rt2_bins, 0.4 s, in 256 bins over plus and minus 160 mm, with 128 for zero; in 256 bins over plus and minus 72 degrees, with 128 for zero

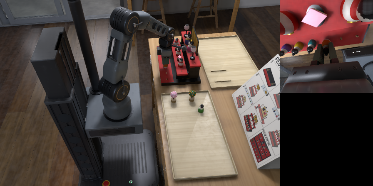R 343 276 75, 0 1 -100, -4 -100 -1, 17. Base. Camera 175 -831 962, 0 70 -72, 100 -6 -6

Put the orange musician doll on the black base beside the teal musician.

0 128 128 123 128 128 128 225 128 128 128
